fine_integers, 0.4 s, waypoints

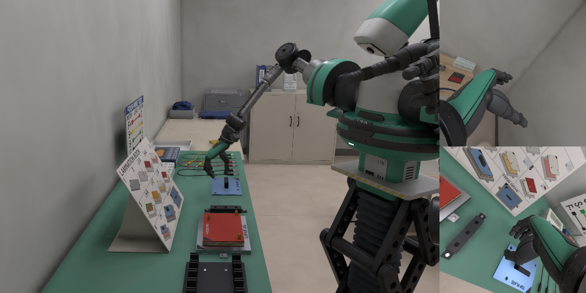R 252 -552 122, -23 -1 -97, 89 -41 -21, 36, tips 15 21 124, 21 73 125, 4 73 126, -12 73 121, -28 76 109. L 507 376 585, 93 -21 -29, -25 -97 -8, 96, tips 15 12 123, 21 -106 124, 4 -106 125, -13 -107 122, -28 -104 102. Base. Camera 912 710 623, -45 -85 -26, -89 46 2
25222,-55183,12215,-25247,-16325,2974,3634,1501,2139,12419,2086,7273,12549,363,7272,12569,-1240,7307,12143,-2784,7553,10949,50674,37563,58533,24277,-3832,18232,9600,1503,1196,12309,2112,-10564,12424,397,-10617,12530,-1256,-10692,12153,-2815,-10436,10223,0,0,0

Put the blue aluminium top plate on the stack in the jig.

15035,-67789,8719,-27944,-17630,3165,3620,1515,2205,12443,2079,7326,12554,359,7322,12563,-1236,7362,12146,-2783,7549,10951,50637,37551,58537,24280,-3829,18233,9600,1501,1195,12310,2112,-10562,12425,397,-10616,12531,-1257,-10692,12153,-2816,-10435,10223,7,7,0
